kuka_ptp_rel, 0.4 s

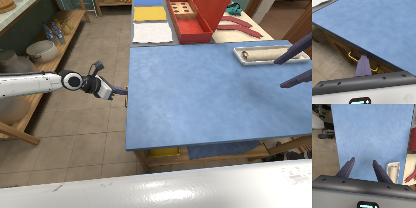R joints 112 87 -88 117 97 -97 -49, 394 -403 992, 25 5 -97, 95 -18 24, 71. L joints 83 43 -113 91 105 -21 -17, 558 99 750, 34 -59 -73, -79 -60 12, 0. Torso joints 292. Base. Head -5 56. Camera 141 -5 1249, 56 -5 -83, -9 -100 0

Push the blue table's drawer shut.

R: PTP_REL {A1 0.02, A2 0.02, A3 0.02, A4 0.06, A5 0.01, A6 -0.02, A7 0.04}
L: PTP_REL {A1 -15.60, A2 3.06, A3 18.24, A4 -5.41, A5 15.84, A6 -5.76, A7 -30.83}
